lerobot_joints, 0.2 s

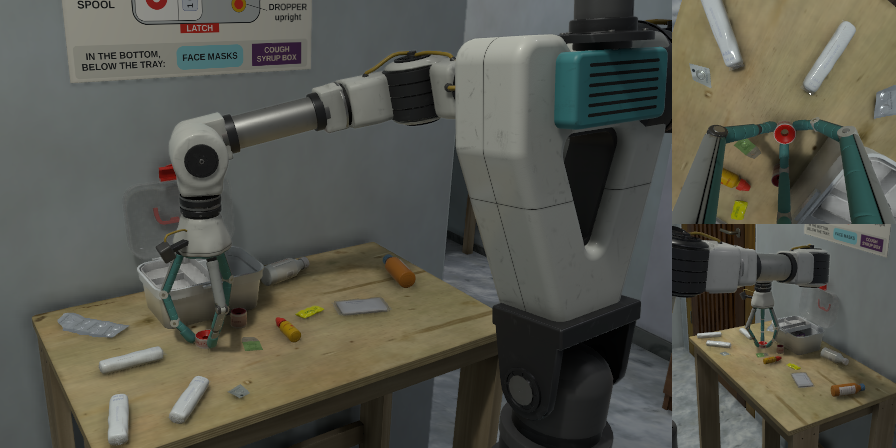R joints 89 -5 -101 68 -94 78 -105, 502 204 16, 0 0 -100, 100 -2 0, 28, tips 0 -19 199, 18 11 199, -18 11 199. Torso joints 250. Base. Camera -397 578 558, 78 -53 -35, -55 -83 3
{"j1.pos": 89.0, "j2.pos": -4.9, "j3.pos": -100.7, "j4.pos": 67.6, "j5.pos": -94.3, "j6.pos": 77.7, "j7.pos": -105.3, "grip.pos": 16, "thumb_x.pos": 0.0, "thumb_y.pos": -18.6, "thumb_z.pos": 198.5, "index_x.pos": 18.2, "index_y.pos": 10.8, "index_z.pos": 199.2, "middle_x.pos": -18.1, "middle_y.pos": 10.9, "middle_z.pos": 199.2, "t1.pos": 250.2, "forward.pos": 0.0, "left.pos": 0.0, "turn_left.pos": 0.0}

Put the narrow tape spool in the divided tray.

{"j1.pos": 90.6, "j2.pos": -4.6, "j3.pos": -99.7, "j4.pos": 68.6, "j5.pos": -93.3, "j6.pos": 79.1, "j7.pos": -104.9, "grip.pos": 8, "thumb_x.pos": 0.0, "thumb_y.pos": -8.9, "thumb_z.pos": 195.4, "index_x.pos": 5.2, "index_y.pos": 3.3, "index_z.pos": 194.9, "middle_x.pos": -4.6, "middle_y.pos": 3.0, "middle_z.pos": 194.4, "t1.pos": 250.2, "forward.pos": 0.0, "left.pos": 0.1, "turn_left.pos": 0.0}
